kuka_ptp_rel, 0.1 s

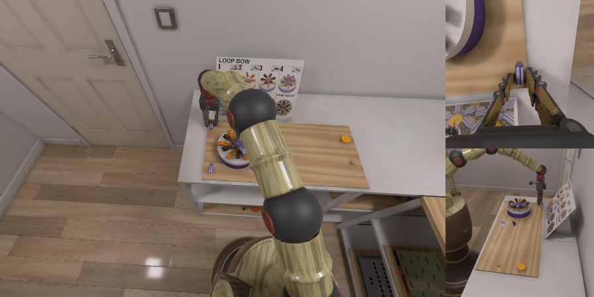R joints -40 52 11 61 0 55 28, 622 491 31, 1 0 -100, -21 98 0, 32. Torso joints 176. Base. Camera 42 221 850, 47 17 -86, 34 -94 0

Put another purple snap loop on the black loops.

GRIP(13.0)
